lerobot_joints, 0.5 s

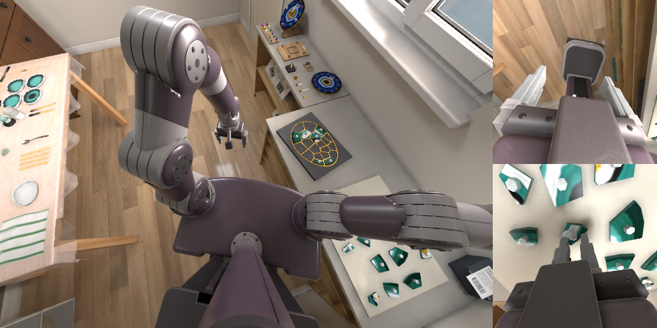R joints 87 49 28 78 0 26 -31, 80 -616 815, 0 1 -100, -84 -55 -1, 21. L joints -13 9 26 124 0 21 13, 326 126 965, 0 0 -100, 0 -100 0, 94. Torso joints 739. Base. Camera -4 7 1589, 36 6 -93, 17 -99 0
{"right_j1.pos": 87.3, "right_j2.pos": 48.7, "right_j3.pos": 28.0, "right_j4.pos": 78.1, "right_j5.pos": 0.1, "right_j6.pos": 25.7, "right_j7.pos": -30.6, "right_grip.pos": 22, "left_j1.pos": -13.0, "left_j2.pos": 9.4, "left_j3.pos": 25.7, "left_j4.pos": 124.4, "left_j5.pos": 0.1, "left_j6.pos": 20.6, "left_j7.pos": 13.0, "left_grip.pos": 100, "t1.pos": 739.3, "forward.pos": 0.0, "left.pos": 0.0, "turn_left.pos": 0.0}

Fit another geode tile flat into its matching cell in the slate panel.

{"right_j1.pos": 86.7, "right_j2.pos": 52.7, "right_j3.pos": 28.1, "right_j4.pos": 75.3, "right_j5.pos": 0.1, "right_j6.pos": 24.4, "right_j7.pos": -30.5, "right_grip.pos": 22, "left_j1.pos": -13.0, "left_j2.pos": 9.3, "left_j3.pos": 25.7, "left_j4.pos": 124.4, "left_j5.pos": 0.1, "left_j6.pos": 20.6, "left_j7.pos": 12.9, "left_grip.pos": 100, "t1.pos": 739.3, "forward.pos": 0.0, "left.pos": 0.0, "turn_left.pos": 0.0}
